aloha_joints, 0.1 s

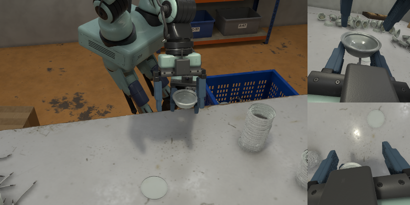R joints 2 21 -28 79 -18 43 30, 435 -493 190, 27 -31 -91, -75 -66 0, 94. L joints -64 89 -44 60 -13 -50 35, 421 -438 141, 44 -90 1, -90 -44 0, 54. Torso joints 278. Camera 689 -987 630, -44 65 -62, 83 56 1
[-1.113, 1.547, -0.764, 1.048, -0.226, -0.865, 0.605, 0.57, 0.028, 0.366, -0.489, 1.381, -0.309, 0.756, 0.523, 1.00, 0.278]

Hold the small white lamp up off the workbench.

[-1.113, 1.547, -0.764, 1.047, -0.226, -0.866, 0.605, 0.47, 0.280, 0.548, -0.399, 1.095, -0.119, 0.833, 0.299, 1.00, 0.278]
